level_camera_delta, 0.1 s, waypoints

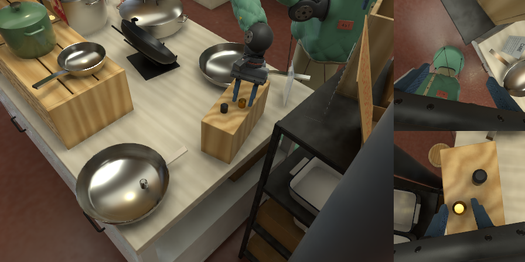R 149 754 762, -17 91 -38, -91 1 42, 44. L 630 565 1029, 0 100 0, -100 0 2, 110. Camera 950, 0 77 64, 100 1 0

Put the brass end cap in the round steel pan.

R500506501500500501501 L500499501500500500500
